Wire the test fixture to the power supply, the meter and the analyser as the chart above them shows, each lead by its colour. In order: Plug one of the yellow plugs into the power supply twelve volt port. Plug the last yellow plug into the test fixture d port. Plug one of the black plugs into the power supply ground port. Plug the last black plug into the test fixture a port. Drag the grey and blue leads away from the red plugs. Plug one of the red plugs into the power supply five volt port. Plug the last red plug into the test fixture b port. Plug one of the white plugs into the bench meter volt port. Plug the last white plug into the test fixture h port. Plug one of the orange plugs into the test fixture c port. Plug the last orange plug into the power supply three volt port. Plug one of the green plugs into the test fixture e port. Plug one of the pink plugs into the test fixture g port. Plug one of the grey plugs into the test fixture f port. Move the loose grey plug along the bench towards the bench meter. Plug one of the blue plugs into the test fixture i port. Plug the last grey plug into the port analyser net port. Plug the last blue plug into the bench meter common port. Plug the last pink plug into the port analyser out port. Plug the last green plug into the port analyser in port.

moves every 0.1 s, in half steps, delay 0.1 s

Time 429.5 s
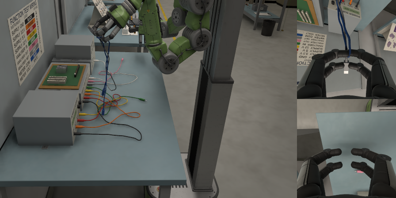C530 R499676747500600500507500400020t519482631i518518631m482518630r482482631e536626681 L455593527428564473535500406000t520508630i518498627m482488632r482512633e525625554

hold
hold
hold
hold
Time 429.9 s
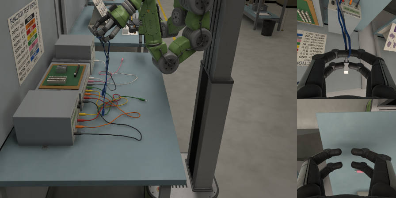C530 R499676747500600500507500400020t519482631i518518631m482518630r482482631e536626681 L455593527428564473535500406000t520508630i518498627m482488632r482512633e526625554

hold
hold
hold
hold
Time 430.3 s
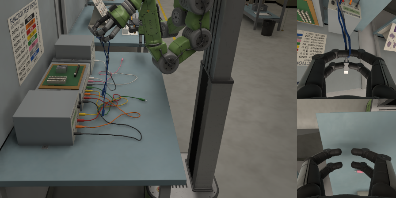C530 R499676747500600500507500400020t519482631i518518631m482518630r482482631e536626681 L455593527428564473535500406000t520508630i518498627m482488632r482512633e525625554

hold
hold
hold
hold
hold
